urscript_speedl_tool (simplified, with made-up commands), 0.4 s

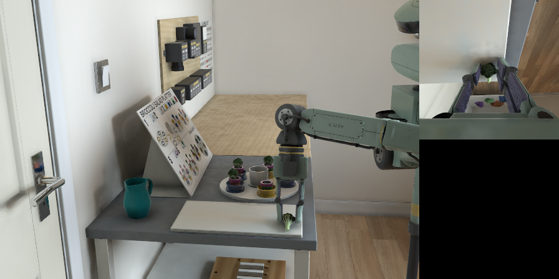R 185 511 1128, -6 97 -25, 97 0 -24, 31. Base. Camera 545, -1 26 96, 100 3 0

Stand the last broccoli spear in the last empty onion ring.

speedl(in_tool([0.000, 0.000, 0.000, 0.00, 0.00, 0.00]), a=5)
rq_move(209)
set_base([0.000, 0.000, 0.000])
